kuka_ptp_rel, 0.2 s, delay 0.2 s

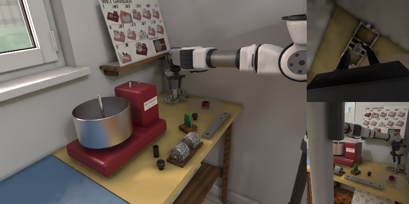R joints 22 86 95 51 93 69 -9, 720 -554 85, 11 -24 -97, -91 -42 0, 46. Torso joints 644. Base. Camera 447 638 498, 31 -87 -38, -95 -30 -8

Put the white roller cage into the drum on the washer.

PTP_REL {A1 0.14, A2 -0.08, A3 0.00, A4 -0.30, A5 -0.03, A6 -0.04, A7 0.16}
GRIP(6.4)
